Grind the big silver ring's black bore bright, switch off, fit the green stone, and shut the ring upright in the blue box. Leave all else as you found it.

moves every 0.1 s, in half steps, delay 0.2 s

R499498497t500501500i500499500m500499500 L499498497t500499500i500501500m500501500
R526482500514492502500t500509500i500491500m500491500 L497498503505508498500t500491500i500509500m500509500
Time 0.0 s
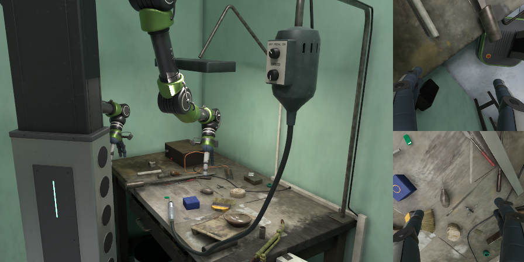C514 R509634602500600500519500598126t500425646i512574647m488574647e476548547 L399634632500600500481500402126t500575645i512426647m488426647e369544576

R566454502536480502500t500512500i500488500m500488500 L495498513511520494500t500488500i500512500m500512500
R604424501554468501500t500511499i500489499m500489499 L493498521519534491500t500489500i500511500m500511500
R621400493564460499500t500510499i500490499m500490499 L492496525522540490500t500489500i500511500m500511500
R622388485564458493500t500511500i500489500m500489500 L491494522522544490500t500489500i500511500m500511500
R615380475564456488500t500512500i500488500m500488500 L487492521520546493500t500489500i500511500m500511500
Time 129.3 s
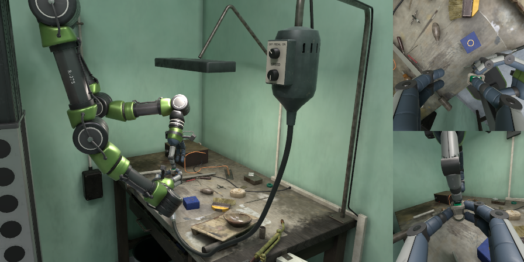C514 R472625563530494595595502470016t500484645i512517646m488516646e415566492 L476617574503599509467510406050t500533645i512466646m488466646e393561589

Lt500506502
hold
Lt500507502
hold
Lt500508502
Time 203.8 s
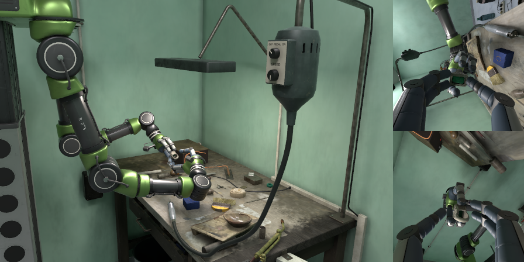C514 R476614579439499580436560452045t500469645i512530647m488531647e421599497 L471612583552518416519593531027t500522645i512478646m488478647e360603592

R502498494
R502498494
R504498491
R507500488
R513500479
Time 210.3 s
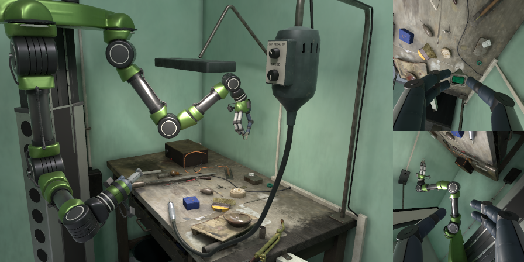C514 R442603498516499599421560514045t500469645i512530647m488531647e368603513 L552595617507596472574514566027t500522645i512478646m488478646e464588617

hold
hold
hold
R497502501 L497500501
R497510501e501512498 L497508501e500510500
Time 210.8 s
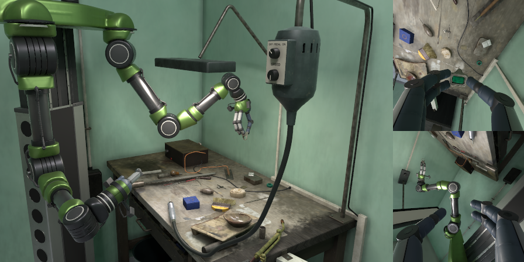C514 R442603497516499599421560513045t500469645i512530647m488531647e368603513 L552595617507596472574514566027t500522645i512478646m488478646e464588617

R498526499e501526498 L498524499e500526500
R498542499e501542498 L498542499e500542500
R498558499e502552496 L498560499e496554498
R498566499e502556496 L498566499e496558500
R497564501e501556498 L497564501e496558498
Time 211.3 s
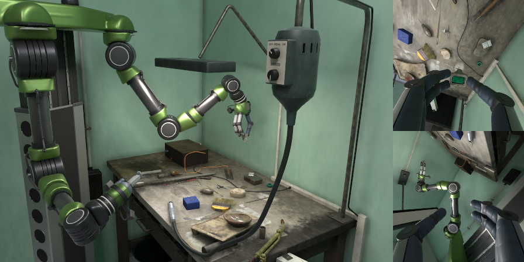C514 R442607497516499599421560513045t500469645i512530647m488531647e368608513 L552599617508596472574514566027t500522645i512478646m488478646e464594617

R497558501e501556498 L497556501e500556500
R497554501e501556498 L497552501e500556500
R497552501e501556498 L497550501e503556499
R498554499e501556498 L498552499e503556499
R498556499e501556498 L498554499e503556499
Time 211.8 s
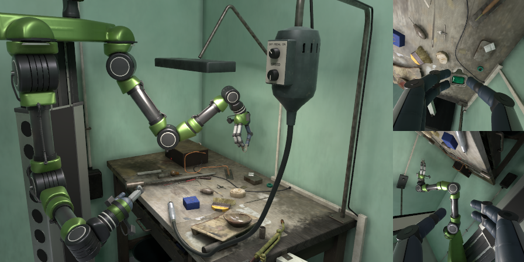C514 R442620498516499599421560513045t500469645i512530647m488531647e368619513 L552612617507596472574514566027t500522645i512478646m488478646e463605617

R498556499e501556498 L498554499e501556498
R498552499e501556498 L498550499e503554499
R498540499e500556500 L497540501e506550501
R497524501e500540500 L497524501
hold
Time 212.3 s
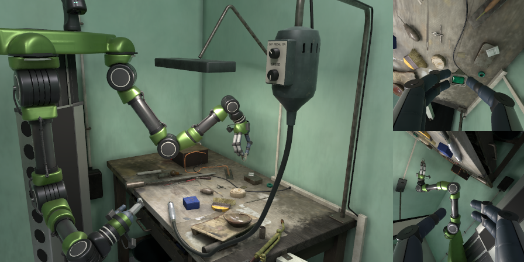C514 R442631497516499599421560513045t500469645i512530647m488531647e368630513 L552622617507596472574514566027t500522645i512478646m488478646e464616617

hold
hold
hold
L489500545503488503500
L481502590504478506500
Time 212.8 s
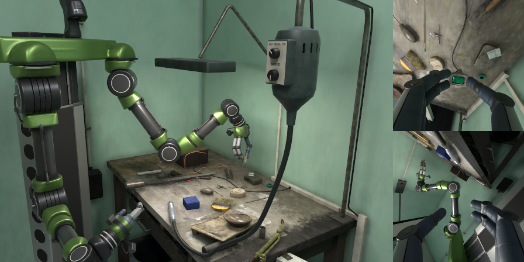C514 R442633498516499599421560513045t500469645i512530647m488531647e368633513 L552625617508596472574514566027t500522645i512478646m488478646e464618617

R498500499 L471502629505468509500
L467502643507464509500
L461500647507462509500
L460500646507460509500
L456500644507460509500
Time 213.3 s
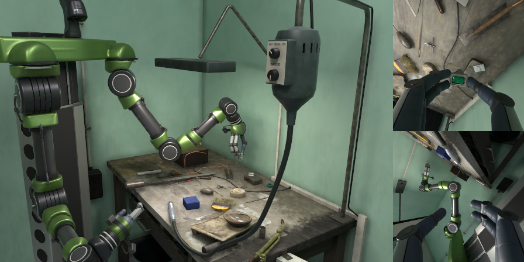C514 R442633498516499599421560513045t500469645i512530647m488531647e368633513 L548625636508597476561515578027t500522645i512478646m488478646e464618624

L452500643507460509500
L449500641507460509500
L447500640507460509500
L443500639507460509500t500485495m500516494
L441500638508460508500
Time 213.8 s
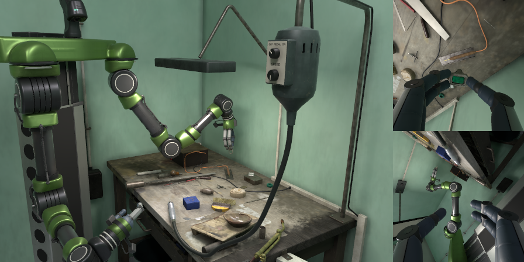C514 R442633497516499599421560513045t500469645i512530647m488531647e368633513 L539626665507598481537515592027t500522645i512478646m488478646e463617634

L438500636508460508500
L436498636508462508500
L434498635508462508500
L432498634508462508500
L428498633508462508500
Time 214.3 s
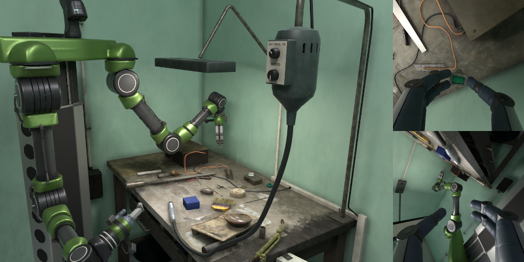C514 R442633498516499599421560513045t500469645i512530647m488531647e368633513 L528626693506599487510512599027t500522645i512478646m488479646e461614645

L425498631508462506500
L423496630508462506500
L420496627510462507500
L420496627510462507500
L418496626510464507500
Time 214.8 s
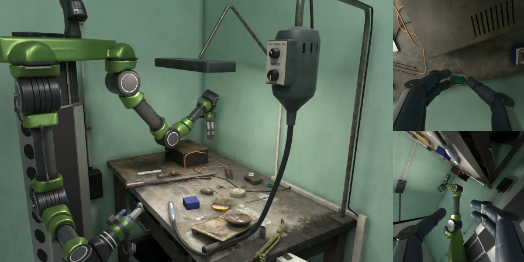C514 R442633498516499599421560513045t500469645i512530647m488531647e368633513 L514626720504600493483507598027t500522645i512478646m488479646e459610656

L416496625508462506500
L419496618507464505500
L440496585505474504500
L464496548
L486496518502494501500
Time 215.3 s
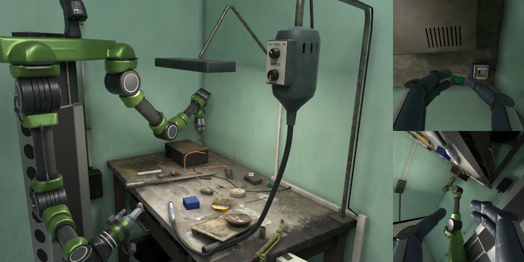C514 R442633498516499599421560513045t500469645i512530647m488531647e368633513 L498626744501600499459501591027t500522645i512478646m488479646e456604668

hold
hold
hold
L504508517498498499500
L510518537496498498500
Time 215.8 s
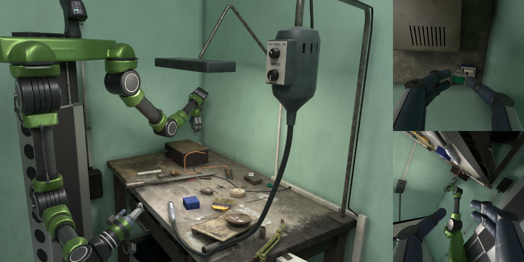C514 R442633497516499599421560513045t500469645i512530647m488531647e368633513 L495625748500600500455500589027t500522645i512478646m488479646e456603669

L516528550494498498500
L515532552494498498500
L513536545
L508538536
L505538528
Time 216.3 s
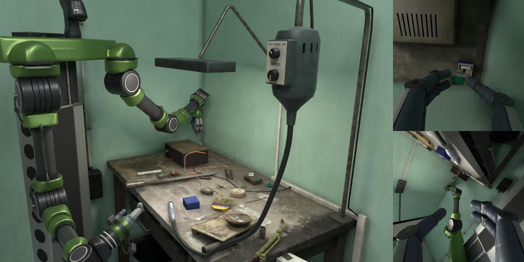C514 R442633498516499599421560513045t500469645i512530647m488531647e368633513 L498630756501600497454503589027t500522645i512478646m488479646e457596675

L504536521
L503534514
L499530506
hold
L497508501
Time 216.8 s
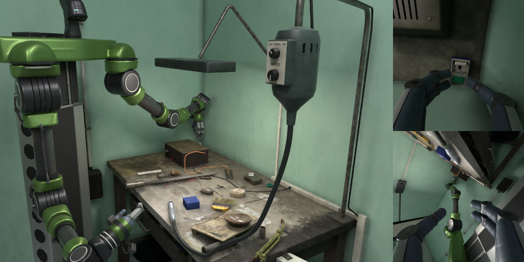C514 R442633498516499599421560513045t500469645i512530647m488531647e368633513 L499638761501600496453504588027t500522645i512478646m488479646e458593677

L498502499
hold
hold
hold
hold
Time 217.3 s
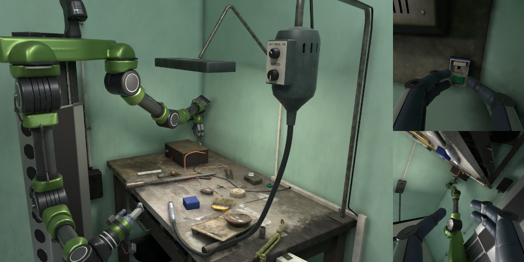C514 R442633498516499599421560513045t500469645i512530647m488531647e368633513 L499640761501600496453504588027t500522645i512478646m488479646e458593677

L496496498
hold
hold
hold
L499506497498500499500
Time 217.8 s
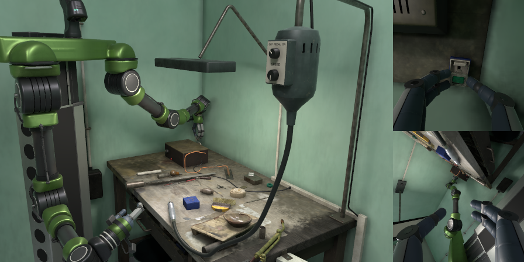C514 R442633498516499599421560513045t500469645i512530647m488531647e368633513 L499640761501600497453504588027t500522645i512478646m488479646e458593677

L499514497
L499518497
L496518498
L496518498
L496518498
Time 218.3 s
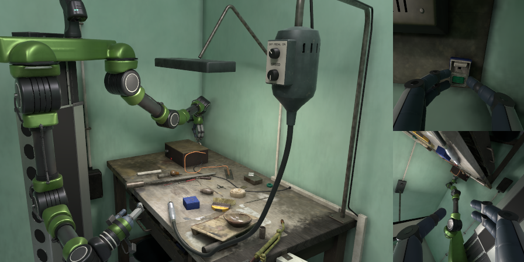C514 R442633498516499599421560513045t500469645i512530647m488531647e368633513 L500642761501600496453504588027t500522645i512478646m488479646e458593677

L498516499
L498516499
L498516499
L498516499
L498516499
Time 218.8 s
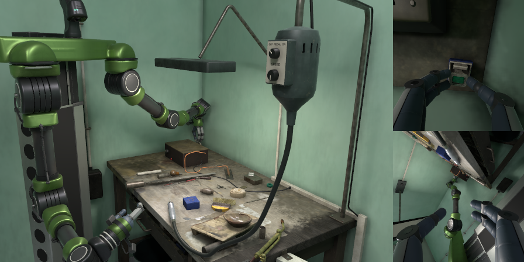C514 R442633498516499599421560513045t500469645i512530647m488531647e368633513 L499646761501600496453504588027t500522645i512478646m488479646e458593677

L498516499
L498514499
L496514498
L496510498
hold
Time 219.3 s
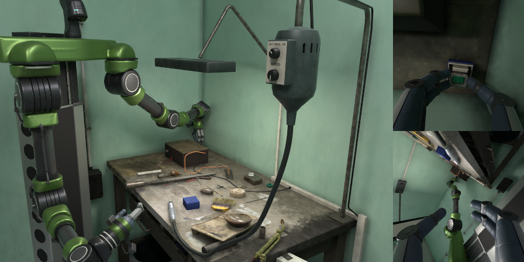C514 R442633498516499599421560513045t500469645i512530647m488531647e368633513 L500650761501600496453504588027t500522645i512478646m488479646e458593677

hold
hold
L499500497
L499498493
L500498489
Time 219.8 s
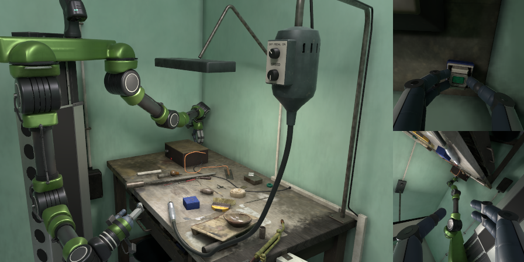C514 R442633497516499599421560513045t500469645i512530647m488531647e368633513 L499650761501600496453504588027t500522645i512478646m488479646e458593677

L501498483
L502498479
L502498475
L501498477
L502500481
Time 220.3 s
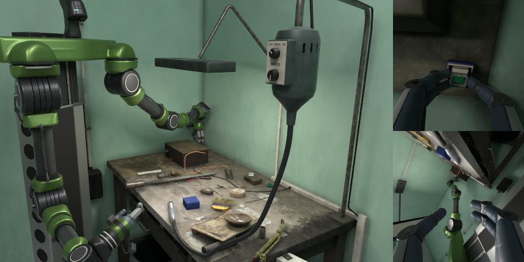C514 R442633498516499599421560513045t500469645i512530647m488531647e368633513 L500650759501600496453504588027t500523645i512478646m488479646e457596674

L501498487
hold
hold
hold
hold
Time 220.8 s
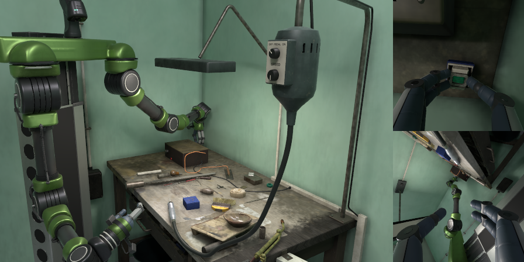C514 R442633498516499599421560513045t500469645i512530647m488531647e368633513 L500650756501600496453504588027t500523645i512478646m488479646e457598673

Lt500492498i500506499m500508498
Lt500501500i500501500m500501500
Lt500501500i500499500m500499500
Lt500502500i500497500m500497500
Lt500503500i500496500m500496500
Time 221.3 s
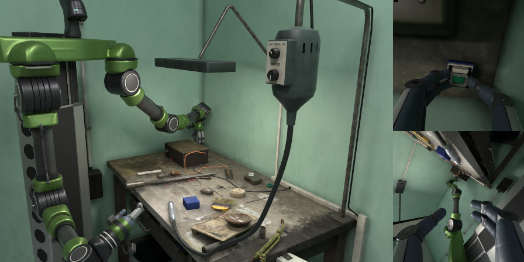C514 R442633498516499599421560513045t500469645i512530647m488531647e368633513 L500650756501600496453504588029t500524645i512478647m488478646e457598673

Lt500508500i500492500m500491500
Lt500516500i500484500m500484500
Lt500519500i500481500m500481500
hold
hold
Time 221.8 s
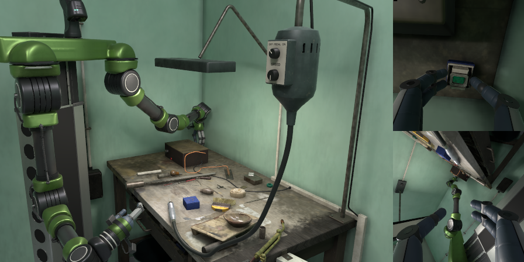C514 R442633498516499599421560513045t500469645i512530647m488531647e368633513 L501650756501600496453504588054t500536645i512466647m488466647e457598673

hold
Lm500498500
Li500499500
hold
L498492499
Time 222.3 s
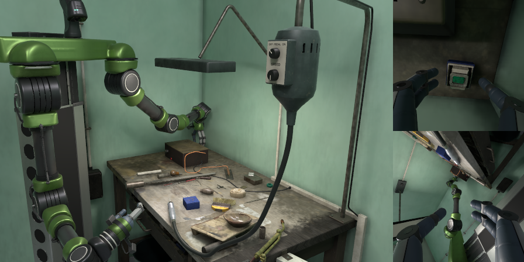C514 R442633498516499599421560513045t500469645i512530647m488531647e368633513 L500650756501600496453504588075t500547645i512455647m488455647e457598673

L498486499
L498472499
L496456498
L503440484507506499500
L509428458520514498500
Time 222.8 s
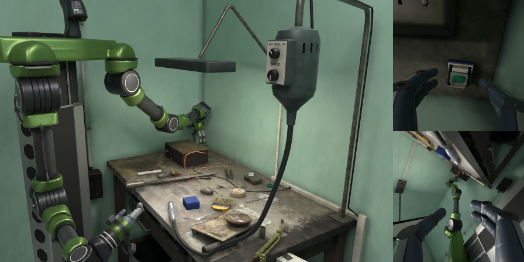C514 R442633498516499599421560513045t500469645i512530647m488531647e368633513 L501648756501600496453504588075t500547645i512454647m488454647e457598673

L524428423527524498500
L544432393526532500500
L559444371519536502500
L570456360512538503500
L575466356507538505500
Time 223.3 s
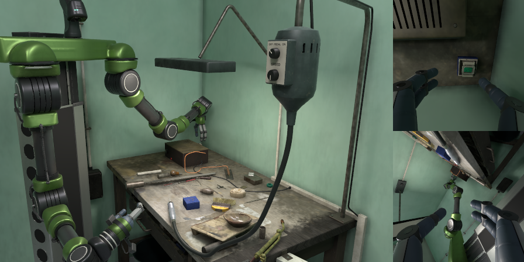C514 R442633497516499599421560513045t500469645i512530647m488531647e368633513 L505635744502600509465493593075t500547645i512454647m488454647e456609660

L575472354502538505500
L573478353499538506500
L572482352498538506500
L567486348497538507500
L563488347497538507500
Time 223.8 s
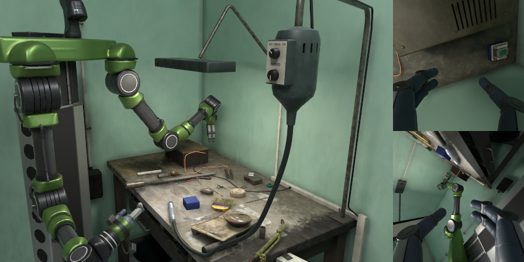C514 R442633498516499599421560513045t500469645i512530647m488531647e368633513 L520629716502599513491488599075t500547645i512454647m488454647e459615645

L558492344496538509500
L552494342493538510500
L548496342493540510500
L542498340493540510500
L534500338493540510500
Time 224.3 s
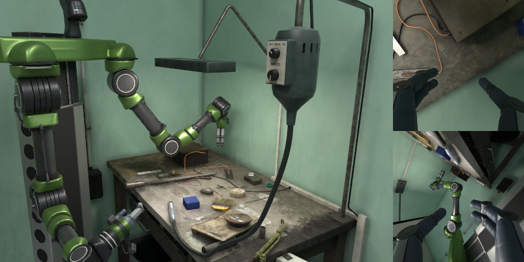C514 R442633498516499599421560513045t500469645i512530647m488531647e368633513 L532628689499599511515490598075t500547645i512454647m488454647e462617635

L527502335493540510500
L520502335495540511500
L514504334495540511500
L505504335495540511500
L496506335495540513500
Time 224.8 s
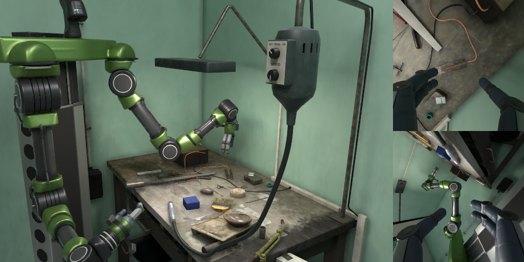C514 R442633497516499599421560513045t500469645i512530647m488531647e368633513 L540628653494599508544496589075t500547645i512454647m488454647e463619620

L487508336495540513500
L479510335497540512500
L472510336497538512500
L462512338497538512500
L453514341495538511500
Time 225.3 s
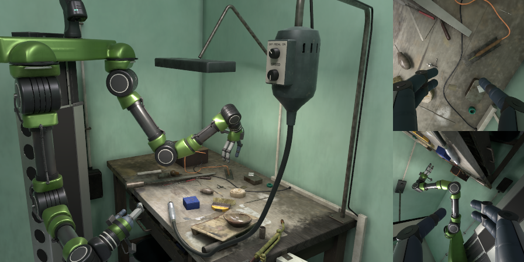C514 R442633497516499599421560513045t500469645i512530647m488531647e368633513 L539630620488599508567502574075t500547645i512454647m488454647e461620608

L444516346496540509500
L434518350496538509500
L423520354497538507500
L412524360497536507500
L402528369498534506500
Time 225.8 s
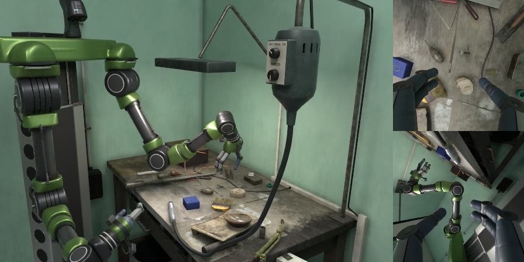C514 R442633497516499599421560513045t500469645i512530647m488531647e368633513 L529633589483598511584508554075t500547645i512454647m488454647e454623598

L390530381496532500500
L378536398493528495500
L367536428485520485500
L359534468477506473500
L381524499473498471500
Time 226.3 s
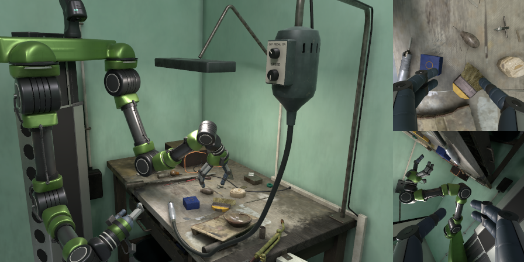C514 R442633497516499599421560513045t500469645i512530647m488531647e368633513 L508639564486598513594509533075t500547645i512454647m488454647e438628595

L422512510
L464504508489496491500
hold
hold
L499500502500500500500
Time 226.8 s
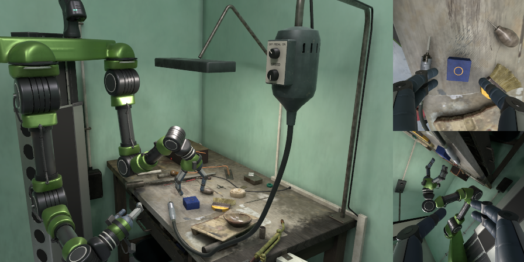C514 R442633497516499599421560513045t500469645i512530647m488531647e368633513 L491643562500600500595500532075t500547645i512454647m488454647e421632607

hold
L497502501
L499522502
L499544502
L498554504500502500500
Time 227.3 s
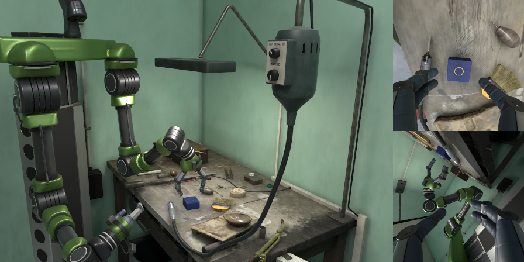C514 R442633497516499599421560513045t500469645i512530647m488531647e368633513 L491643562500600500595500532075t500547645i512454647m488454647e421632607

L498552504
L498544504
L499538502
hold
L497514501
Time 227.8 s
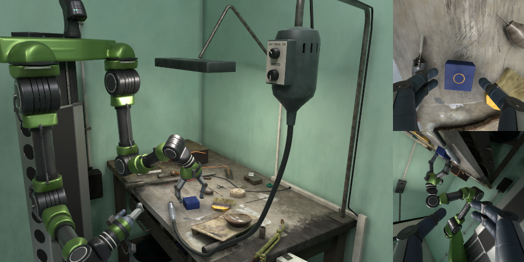C514 R442633497516499599421560513045t500469645i512530647m488531647e368633513 L491652562500600500595500532075t500547645i512454647m488454647e417633611

L497504501
hold
hold
hold
hold
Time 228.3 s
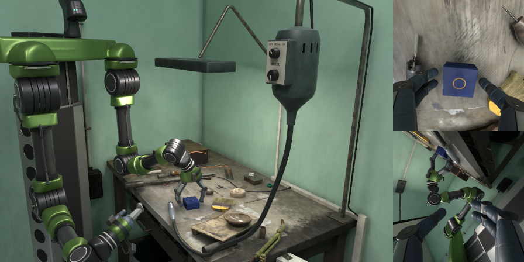C514 R442633497516499599421560514045t500469645i512530647m488531647e368633513 L491655562500600500595500532075t500547645i512454647m488454647e416633612

L501500503
hold
hold
hold
L499498502
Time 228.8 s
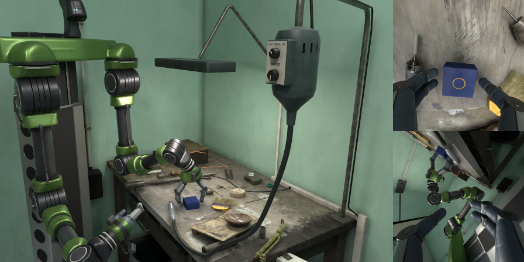C514 R442633497516499599421560514045t500469645i512530647m488531647e368633513 L491656562500600500595500532075t500547645i512454647m488454647e416633612

hold
hold
Lt500495500i500505500m500505500
hold
Lt500495500i500505500m500505500
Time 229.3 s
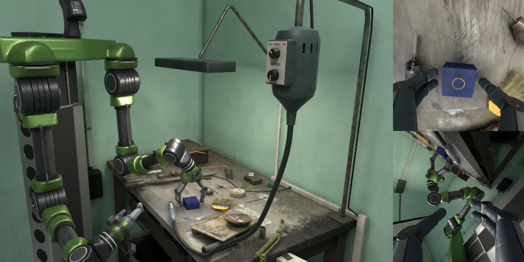C514 R442633497516499599421560514045t500469645i512530647m488531647e368633513 L491655562500600500595500532075t500547645i512454647m488454647e416633612

Lt500495500i500505500m500505500
Lt500495500i500505500m500505500
Lt500495500i500505500m500505500
Lt500495500i500505500m500505500
Lt500495500i500505500m500505500
